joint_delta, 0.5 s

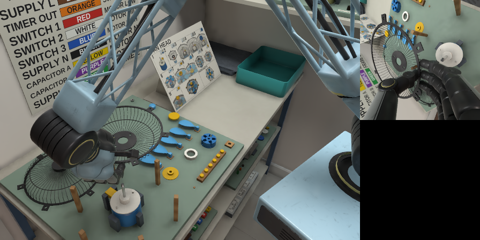R joints -27 39 38 111 -63 68 -34, 513 409 204, 41 -38 -83, -60 57 -56, 0, tips 0 -12 175, 30 7 177, 0 10 178, -30 7 177. Torso joints 596. Base. Camera -1 584 763, 61 -49 -63, -61 -79 2

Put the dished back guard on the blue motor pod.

R404496539489564565569500t500519490i500493497m500487494r500493497 B500500500
